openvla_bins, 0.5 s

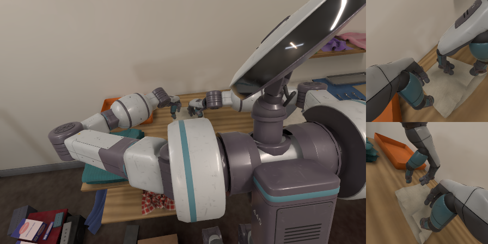R 77 -34 1176, 1 64 77, -56 -63 53, 42, tips 21 26 153, 30 89 154, 6 89 154. L -45 -57 1193, 9 67 74, -25 73 -63, 42, tips 21 -27 153, 30 -89 155, 6 -89 155. Base. Camera 1660, -6 -71 -71

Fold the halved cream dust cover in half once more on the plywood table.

143 118 134 122 130 124 91 128 128 128 128 128 128 128 128 128 135 133 128 123 110 112 90 128 128 128 128 128 128 128 128 128 128 128 128
